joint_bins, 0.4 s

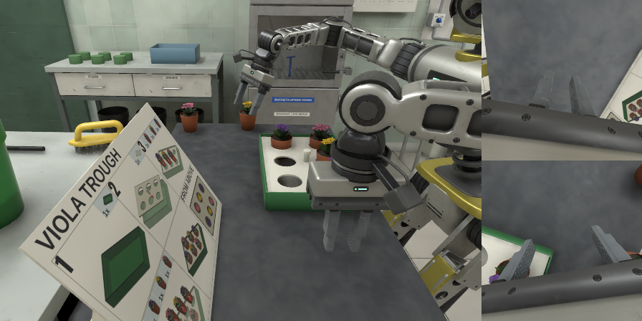R joints 113 61 -111 98 -88 67 11, 524 -310 147, 37 9 -93, 41 -91 8, 85. L joints 114 57 -110 92 -77 90 -64, 469 320 151, 0 0 -100, 99 -12 0, 25. Torso joints 390. Base. Camera 658 640 466, -11 -87 -47, -99 12 1

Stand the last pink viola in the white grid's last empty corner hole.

121 116 117 79 114 93 151 196 128 128 128 128 128 129 128 58 127 128 128 128
